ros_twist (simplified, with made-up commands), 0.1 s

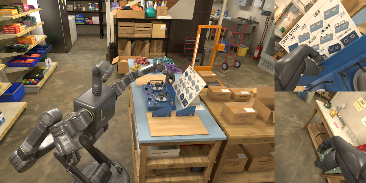R 202 -463 244, 0 0 -100, 94 -34 0, 26, tips 15 26 125, 24 67 125, 6 68 125, -10 40 66, -21 39 60. L 369 679 163, 7 7 -99, -87 -49 -10, 0, tips 15 -38 124, 24 -52 125, 6 -52 125, -10 -42 58, -22 -41 53. Base. Camera 705 -914 962, -34 80 -49, 91 41 3

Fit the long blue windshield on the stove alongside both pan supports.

right_twist: {linear: {x: 0.000, y: 0.000, z: 0.000}, angular: {x: 0.00, y: 0.00, z: 0.00}}
right_gripper: {position: 0.026}
right_thumb: {thumb_x: 0.000, thumb_y: 0.000, thumb_z: 0.000}
right_index: {index_x: 0.000, index_y: 0.000, index_z: 0.000}
right_middle: {middle_x: 0.000, middle_y: 0.000, middle_z: 0.000}
right_ring: {ring_x: 0.000, ring_y: 0.000, ring_z: 0.000}
right_little: {little_x: 0.000, little_y: 0.000, little_z: 0.000}
left_twist: {linear: {x: 0.001, y: 0.004, z: -0.025}, angular: {x: 0.00, y: 0.00, z: 0.00}}
left_gripper: {position: 0.000}
left_thumb: {thumb_x: 0.000, thumb_y: 0.000, thumb_z: 0.000}
left_index: {index_x: 0.000, index_y: 0.000, index_z: 0.000}
left_middle: {middle_x: 0.000, middle_y: 0.000, middle_z: 0.000}
left_ring: {ring_x: 0.000, ring_y: 0.000, ring_z: 0.000}
left_little: {little_x: 0.000, little_y: 0.000, little_z: 0.000}
cmd_vel: {linear: {x: 0.000, y: 0.000}, angular: {z: 0.00}}
